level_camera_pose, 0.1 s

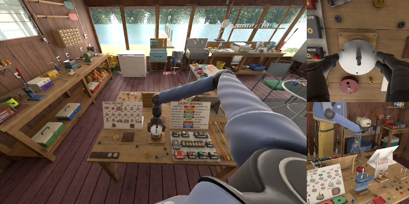R 27 830 587, 0 100 -1, -100 0 7, 104, tips 0 -64 177, 15 61 178, -15 62 178. Base. Camera 936, 0 63 77, 100 0 0
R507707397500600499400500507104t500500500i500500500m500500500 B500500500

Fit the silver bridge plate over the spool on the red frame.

R507709397500600499400500507088t500524499i500480500m500481500
